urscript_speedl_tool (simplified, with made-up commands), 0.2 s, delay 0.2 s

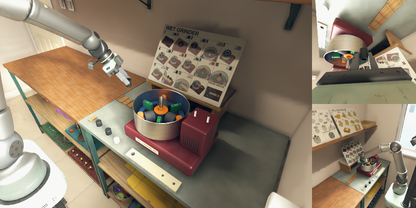R -134 414 731, 58 82 0, 0 0 100, 25. Base. Camera 1494, 0 60 80, 100 0 0

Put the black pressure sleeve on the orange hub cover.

speedl(in_tool([-0.169, -0.204, 0.047, -0.09, 0.00, -0.15]), a=5)
rq_move(255)
set_base([0.000, 0.000, 0.00])
